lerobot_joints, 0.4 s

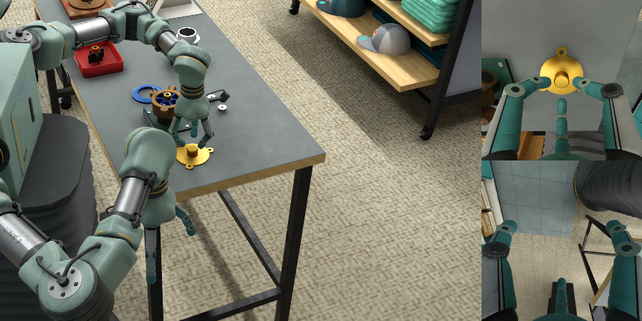R joints 91 52 -71 126 -127 134 116, 386 -235 190, 0 0 -100, 0 100 0, 142, tips 0 -82 147, 71 41 147, -71 41 147. L joints 76 53 -79 114 -135 114 -15, 448 267 56, 1 0 -100, 80 -60 0, 40, tips 0 28 147, 24 -14 147, -24 -14 146. Torso joints 330. Base. Camera 478 -1132 1162, 6 76 -64, 100 -3 5
{"right_j1.pos": 90.7, "right_j2.pos": 51.9, "right_j3.pos": -70.7, "right_j4.pos": 126.0, "right_j5.pos": -127.3, "right_j6.pos": 133.8, "right_j7.pos": 116.3, "right_grip.pos": 100, "right_thumb_x.pos": 0.0, "right_thumb_y.pos": -81.8, "right_thumb_z.pos": 146.7, "right_index_x.pos": 70.7, "right_index_y.pos": 40.8, "right_index_z.pos": 146.7, "right_middle_x.pos": -70.7, "right_middle_y.pos": 40.8, "right_middle_z.pos": 146.7, "left_j1.pos": 76.4, "left_j2.pos": 53.3, "left_j3.pos": -79.1, "left_j4.pos": 114.1, "left_j5.pos": -135.5, "left_j6.pos": 113.8, "left_j7.pos": -14.8, "left_grip.pos": 28, "left_thumb_x.pos": 0.0, "left_thumb_y.pos": 28.2, "left_thumb_z.pos": 146.8, "left_index_x.pos": 24.0, "left_index_y.pos": -14.1, "left_index_z.pos": 146.9, "left_middle_x.pos": -24.1, "left_middle_y.pos": -13.7, "left_middle_z.pos": 146.2, "t1.pos": 329.7, "forward.pos": 0.0, "left.pos": 0.0, "turn_left.pos": 0.0}

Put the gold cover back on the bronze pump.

{"right_j1.pos": 90.7, "right_j2.pos": 51.9, "right_j3.pos": -70.8, "right_j4.pos": 126.0, "right_j5.pos": -127.3, "right_j6.pos": 133.8, "right_j7.pos": 116.3, "right_grip.pos": 100, "right_thumb_x.pos": 0.0, "right_thumb_y.pos": -81.8, "right_thumb_z.pos": 146.7, "right_index_x.pos": 70.7, "right_index_y.pos": 40.8, "right_index_z.pos": 146.7, "right_middle_x.pos": -70.7, "right_middle_y.pos": 40.8, "right_middle_z.pos": 146.8, "left_j1.pos": 75.9, "left_j2.pos": 53.2, "left_j3.pos": -79.2, "left_j4.pos": 113.8, "left_j5.pos": -135.8, "left_j6.pos": 113.5, "left_j7.pos": -14.4, "left_grip.pos": 28, "left_thumb_x.pos": 0.0, "left_thumb_y.pos": 27.8, "left_thumb_z.pos": 146.3, "left_index_x.pos": 23.9, "left_index_y.pos": -13.9, "left_index_z.pos": 146.9, "left_middle_x.pos": -24.8, "left_middle_y.pos": -14.3, "left_middle_z.pos": 146.2, "t1.pos": 329.8, "forward.pos": -0.1, "left.pos": 0.1, "turn_left.pos": 0.0}
